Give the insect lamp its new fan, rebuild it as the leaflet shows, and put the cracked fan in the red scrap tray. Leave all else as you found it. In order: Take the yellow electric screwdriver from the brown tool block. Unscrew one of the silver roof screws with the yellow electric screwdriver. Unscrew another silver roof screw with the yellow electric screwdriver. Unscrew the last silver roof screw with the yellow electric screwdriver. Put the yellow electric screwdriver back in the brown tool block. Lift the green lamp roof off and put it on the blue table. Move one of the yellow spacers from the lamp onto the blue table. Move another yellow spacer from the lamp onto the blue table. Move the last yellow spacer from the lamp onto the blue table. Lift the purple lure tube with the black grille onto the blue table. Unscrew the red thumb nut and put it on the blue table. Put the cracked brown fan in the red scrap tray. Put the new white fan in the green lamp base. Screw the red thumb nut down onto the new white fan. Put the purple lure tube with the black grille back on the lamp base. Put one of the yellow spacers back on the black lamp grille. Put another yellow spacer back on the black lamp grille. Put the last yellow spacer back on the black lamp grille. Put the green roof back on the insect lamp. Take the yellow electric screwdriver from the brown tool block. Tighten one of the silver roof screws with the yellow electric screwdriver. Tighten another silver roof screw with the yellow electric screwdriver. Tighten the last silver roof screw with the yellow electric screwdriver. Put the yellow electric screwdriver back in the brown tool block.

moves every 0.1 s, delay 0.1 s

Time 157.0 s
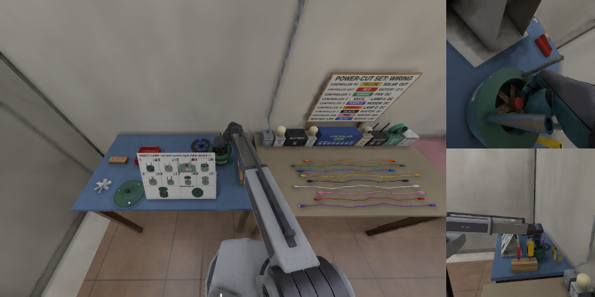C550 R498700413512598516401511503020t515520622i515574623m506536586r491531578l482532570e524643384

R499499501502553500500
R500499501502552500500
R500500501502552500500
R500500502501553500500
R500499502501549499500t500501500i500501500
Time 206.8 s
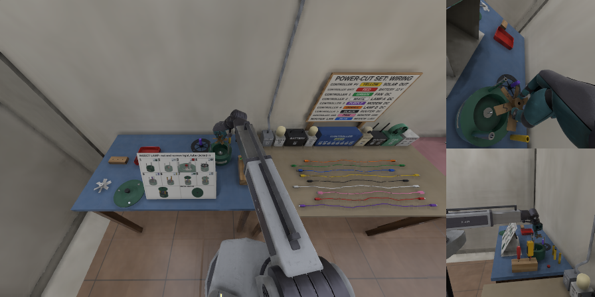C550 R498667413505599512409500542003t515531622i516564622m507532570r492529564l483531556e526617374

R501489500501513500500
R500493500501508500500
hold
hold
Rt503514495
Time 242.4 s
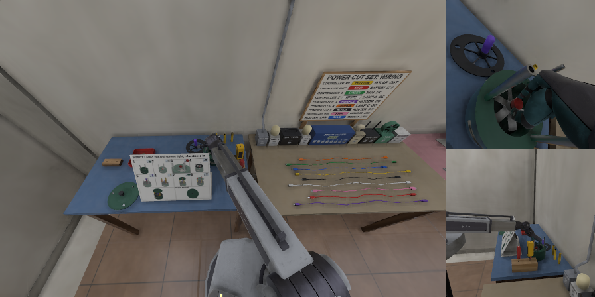C549 R486701420510599497499503600005t515529622i516564623m507533575r492529567l483531560e495645371

R500497500i500494499
R500497500t501510497i501493498
Rt501511497i501491498m500500498r500500497l501500500
R501498500t501512496i501490498m500500497l501500498
Rt501513496i501488498m500500496r500500496
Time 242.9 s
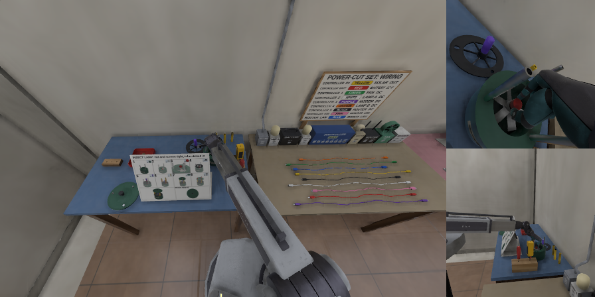C549 R486700420510599497499503600005t516529622i516564622m507533575r492529568l483531560e494645370

Rt501514495i502487497m500500497l500500498
R501500500m500500497r500500497
R501501500t501511497i501491498m500500499r500500498
R501501500t500504499i500497499m500500501r500500501
Rt500499500i500501500l501500501
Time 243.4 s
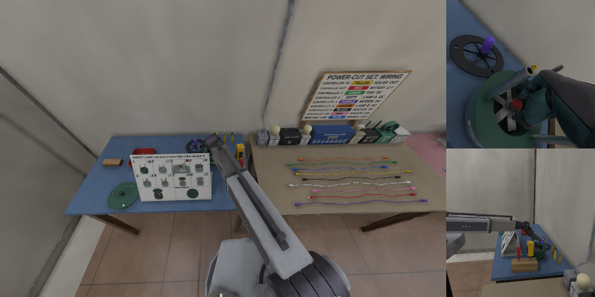C549 R486701420510599497499503600004t516529622i516564622m507533571r492529564l482530557e494645370

hold
Rt500499500i500501500
Rt500499500
Rt500497500i499503501
Rt500494500i499507501m500500504r500500503l500500502
Rt500492499i500509500m500500506l500501505
Rt500495500i500506500m500501504r499500503l500500505
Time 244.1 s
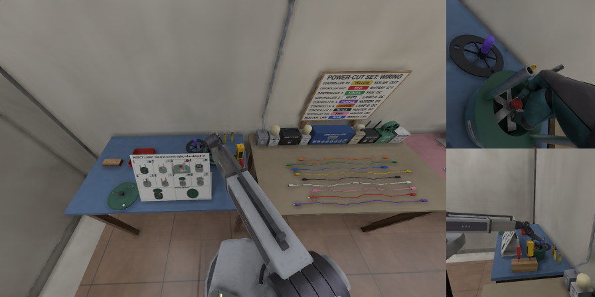C549 R486701420510599497499503600014t515523622i515571623m507533574r492529568l483530559e494645371

Rm499500507r499502506l500501508
Rm499500506r499502506
Rm500501506r500502505l500501505
Rm500501503r500501503
R500501500499497499500m500501502r500500502l500501502
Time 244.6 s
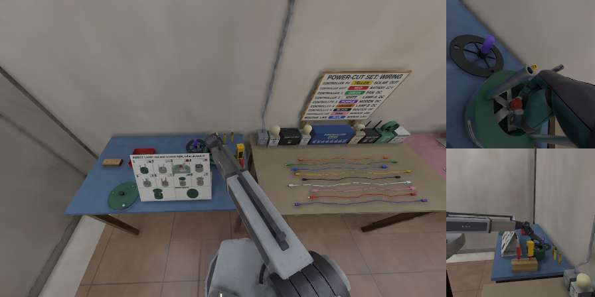C549 R486701420510599497499503600020t515520622i515575623m507534583r492531576l482531568e494645371

R500502500496478495500m500501502l500501502
R499503500494458492500l500501502
R500502499496447494500m500502501
R501500499499445498500m500502501
R502499499500445500500
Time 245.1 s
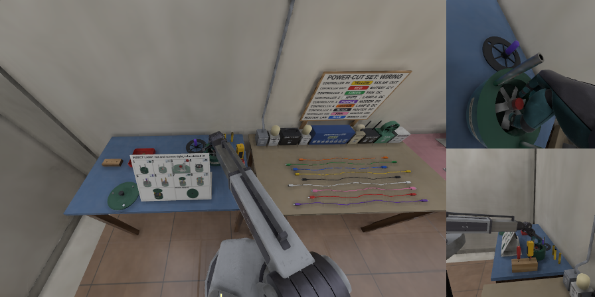C549 R486702419521598501442511581021t515520622i515576623m507535586r492531578l482532570e504644376

R501500499500445501500
R501500499499445501500
R502500500499445501500
R502500500499445501500
R502499500498445501500
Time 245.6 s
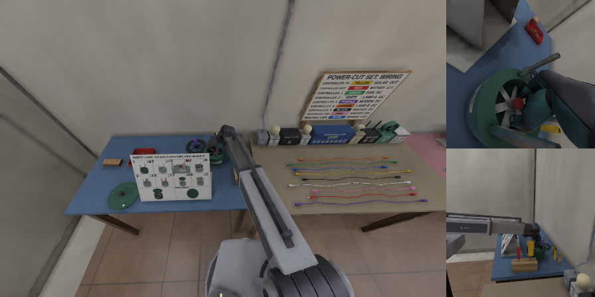C549 R486702419512598518401512504022t515520622i515576623m507536586r492531578l482532570e513645389

R502499500498445501500
R502500501499445501500
R502501501499445500500
R502500501498449499500t500503500i500497500
R501499501498467499500t500506500i500494500
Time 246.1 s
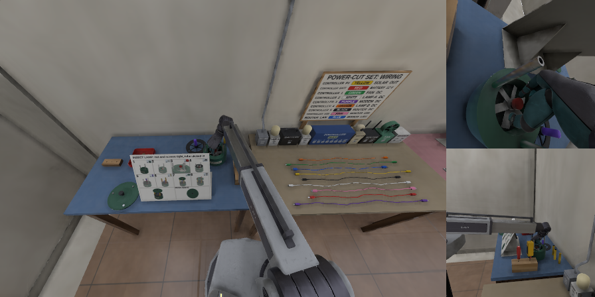C549 R486702419491598520444511418022t515520622i515576623m507536586r492531578l482532570e508645410

Ri500494500
Rt499505500i500493500
Rt500505499i501493499
Rt500505499i501494499
Rt500505500i500501500
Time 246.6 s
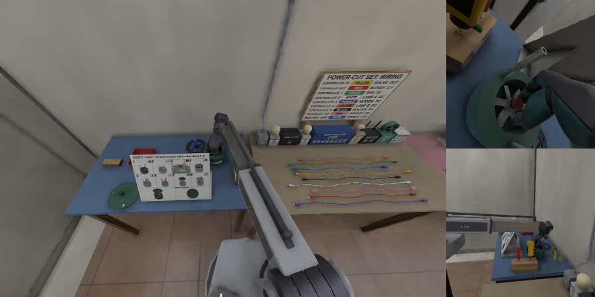C549 R486701419487598515470510405010t515527622i515566623m507537586r492531578l482532570e503645415

Rt500499500i500503500
Rt500503499i500497500m500499499r500500499l501500500
Rt501508497i501492499m500498496r500499496l501499496
Rt501510496i501490498m500498496l502499496
Rt501508498i501493499m500498496r500499496l502499496
R501500500500503501500t500509498i501492499m500498496r500499496l502500496
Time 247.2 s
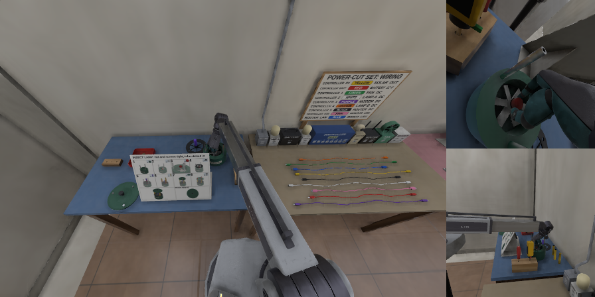C549 R486701419487598515470510405005t515530621i515565623m507535583r492530575l482531567e503645415

R500500499500521500500m500499496r500499496l501499496
R500501499501541500500t501511497i502490498m500499496r500499496l501499496
R500501499501550500500t501512497i501490498m500499496r500499496l500499496
R500501500500552500500t502514496i501489498m500499496r500499496
R499501500501553501500m500499496r500499496l500500498
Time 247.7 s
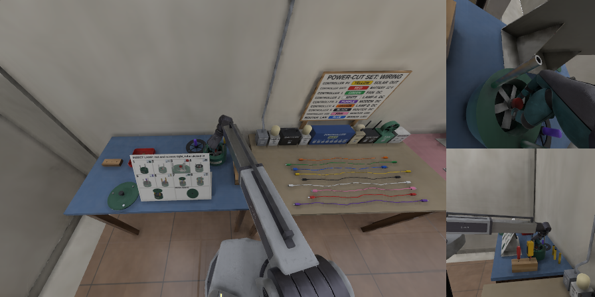C549 R486701419496598519429511431004t514530622i516564623m507533577r492529570l484530560e510645407

R499500500501553501500m500499496r500499496l500501498
R500500501501553500500
R500501501501552500500t502513496m500500497r500500497
R500501501502552500500
R501500501502553500500
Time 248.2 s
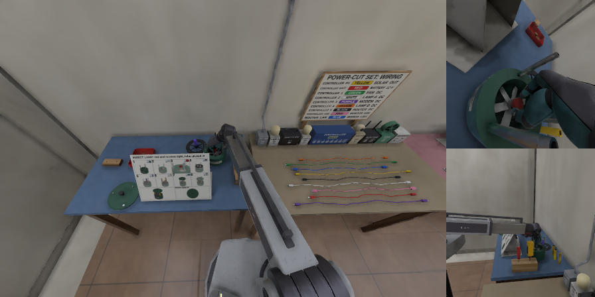C549 R486702420514598514403511520003t514530622i515564622m507532572r492528566l483531557e512645387

R501500501501553499500
R501501501501552499500
R501501501501552499500
R501500501501549499500
R501500501502531499500
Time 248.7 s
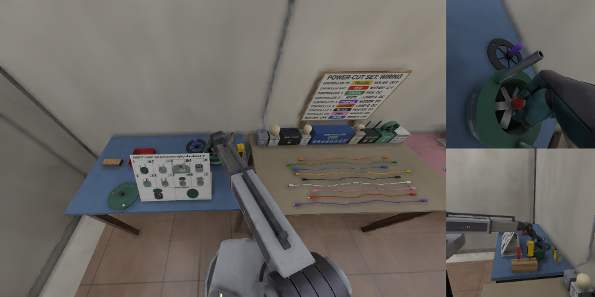C549 R486702420519598496461511591003t514531622i515564623m507532571r492528565l483531557e499644374

hold
R501500500500502499500
hold
hold
Rt502510497i501492499m500500499
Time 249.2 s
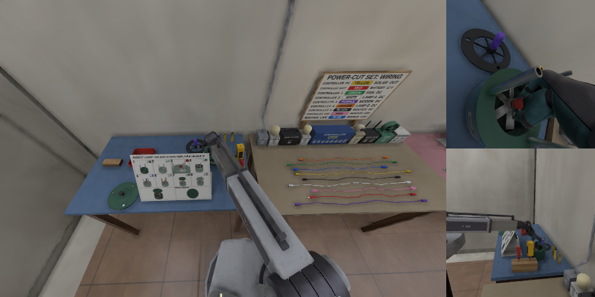C549 R486702420518598492488510599003t514530622i515564622m507532571r492528565l483531557e493645374

Rt501503499i501497499
Rt500499500i500501500m500500501r500501500
Rm500500501r500501500
Rt500499500i500501500r500499500
Rr500499500
Rt500497500i499503500
Rt500494500i499507500m500501503r500501503l500500503
Rt500492500i499510500r500500503l499500505
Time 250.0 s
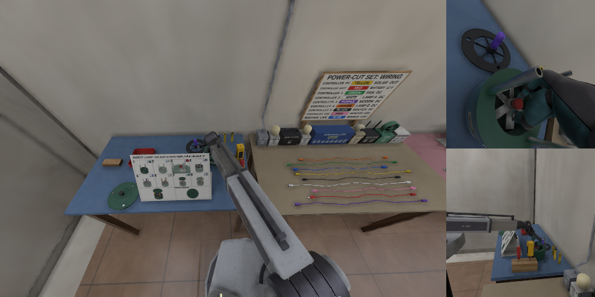C549 R486702420518598492488510599008t514527622i515568623m507532571r492528566l483531557e493645374

Ri500507500m500502509r499502506l499501509
Rm500501506r499501505l500501506
hold
R501500500500497500500t501499500m499501503r500501503l500501502
R501500499500478500500r500501503l500501502
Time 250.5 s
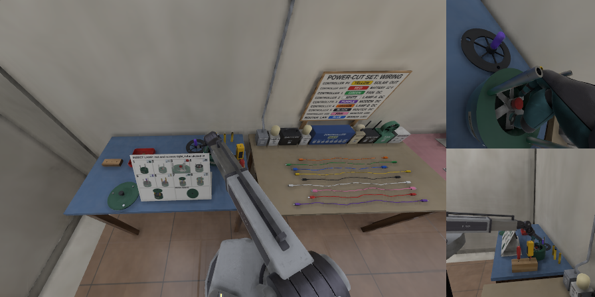C549 R486702420519598492486510598020t514520622i515576623m507534580r492529574l482532565e493645374

R500500499500459500500m500501503l500501502
R501500499500450500500m500501503r500501503l500500504
R502501499499448501500m500501503r500501502l500500504
R502500499499447501500m500501503
R501500499500447501500m500501503
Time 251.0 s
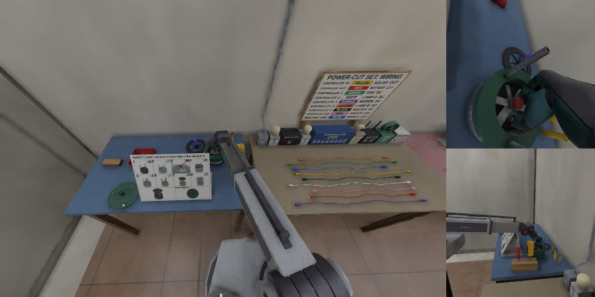C549 R486702419520598507422512561021t515519622i515576623m506535584r492531578l482532570e505644377

R501500499499447501500
R502500500499447501500
R502500500499447501500
R502500500499448501500
R502500500498448501500
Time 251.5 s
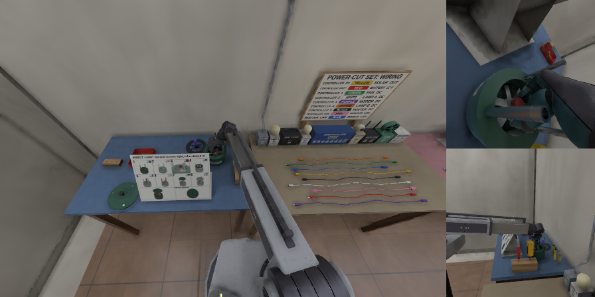C549 R486702419505598521405511470022t515519622i515576623m507536586r492531578l482532570e513645394

R502500501498447500500
R502500501499447499500
R502500501499451499500t500502500i500498500
R501500501498469500500t500505500i500495500
Rt500505500
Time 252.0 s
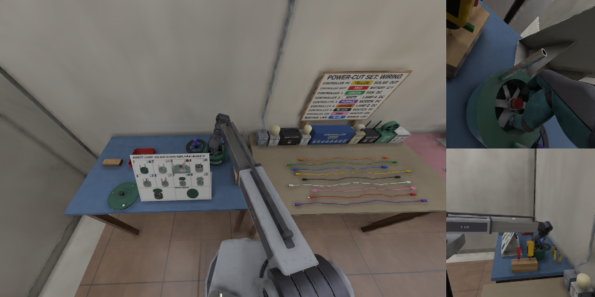C549 R486701419486598516469511406019t515521622i515574623m507536586r492531578l482532570e504645415

R501500500499498499500t500505500i500495500
Rt500504500i500495500
Rt500504500i500495500
Rt500505500i501494500
Rt500505500i501495500
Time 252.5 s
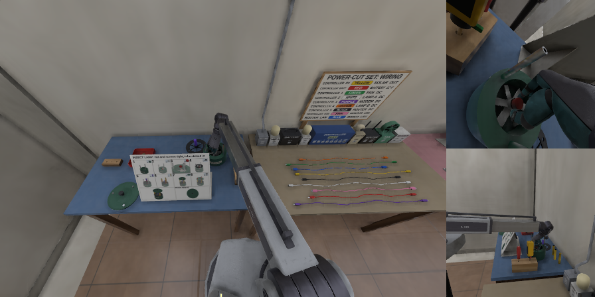C549 R486701419487598515470510405010t515527622i515567623m506536586r492531578l482532570e503645415

Rt500505500i500499500
Rt500503499i500496500r500500499
Rt501507497i501491498m500499498r500499497l501500498
Rt501512495i502486497m500498496r500499496l501499496
R500500500500503500500m500498496r500499496l502499496
R500500500501521500500m500498496r500499496l502499496
R500500499501541500500m500498496r500499496l501499496
